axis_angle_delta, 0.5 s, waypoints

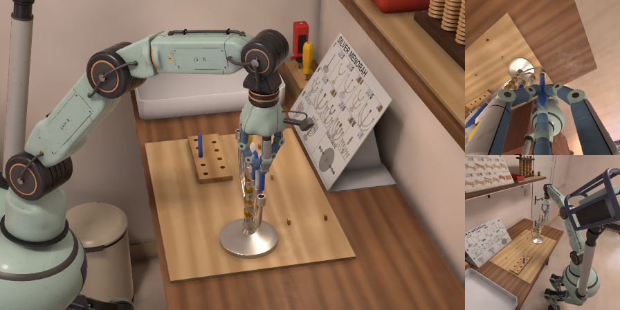R 417 -328 318, 0 1 -100, -91 -42 0, 6, tips 0 -12 146, 10 6 146, -9 5 147. Base. Camera 27 -1601 1201, 21 81 -54, 97 -25 0

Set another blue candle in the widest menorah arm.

position: 0.0 0.1 -0.6; rotation: -0.90 -0.39 -0.21 0.5; gripper: 0.0; thumb: 0.0 1.1 -0.6; index: -1.3 -0.9 -0.8; middle: 1.3 -0.8 -0.8
